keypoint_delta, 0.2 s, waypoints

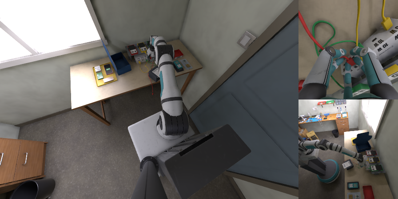R 19 763 905, -10 96 25, -16 -26 95, 29, tips 0 -22 147, 20 -7 147, 14 18 147, -14 18 147, -21 -7 147. Base. Camera 1666, 0 89 46, 100 0 0

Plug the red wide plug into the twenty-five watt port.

R499501504500499505502502493t500507499i493503499m497498499r504497498l507503499 B500501500
